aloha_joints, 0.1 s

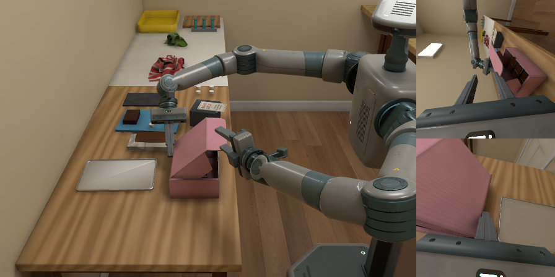R joints 87 27 -96 60 -45 65 -75, 751 -66 882, -7 70 -71, 100 10 0, 0. L joints 113 65 -125 128 -123 -8 -47, 571 123 1055, 42 -89 -17, -25 7 -97, 49. Torso joints 619. Base. Camera 599 1232 1708, 1 -86 -51, -100 -1 -1
[1.975, 1.126, -2.180, 2.225, -2.155, -0.146, -0.820, 0.38, 1.522, 0.464, -1.676, 1.040, -0.783, 1.140, -1.317, 0.00, 0.619, 0.000, 0.000, 0.000]

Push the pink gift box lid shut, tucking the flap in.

[1.763, 1.122, -1.806, 2.294, -2.143, 0.178, -0.660, 0.41, 1.522, 0.464, -1.676, 1.039, -0.783, 1.140, -1.317, 0.00, 0.619, 0.000, 0.000, 0.000]
